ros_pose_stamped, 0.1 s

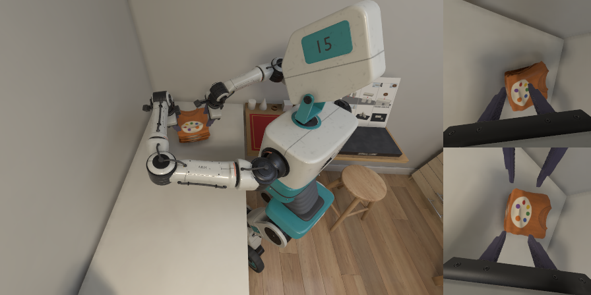R 511 104 960, 44 -7 -90, 81 -41 42, 60. L 581 244 961, 31 -32 -89, 81 -41 43, 60. Base. Camera -134 578 1675, 48 -43 -77, -65 -76 1
right_pose: {position: {x: 0.5112, y: 0.1043, z: 0.9604}, orientation: {x: 0.821, y: 0.523, z: 0.172, w: 0.149}}
right_gripper: {position: 0.0605}
left_pose: {position: {x: 0.5813, y: 0.2436, z: 0.9609}, orientation: {x: 0.837, y: 0.497, z: 0.055, w: 0.223}}
left_gripper: {position: 0.0600}
base: {forward: 0.0000, left: 0.0000, turn_left: 0.000}

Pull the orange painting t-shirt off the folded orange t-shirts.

right_pose: {position: {x: 0.5181, y: 0.0967, z: 0.9796}, orientation: {x: 0.824, y: 0.523, z: 0.167, w: 0.141}}
left_pose: {position: {x: 0.5920, y: 0.2420, z: 0.9804}, orientation: {x: 0.839, y: 0.498, z: 0.050, w: 0.215}}
base: {forward: -0.0001, left: 0.0000, turn_left: 0.000}
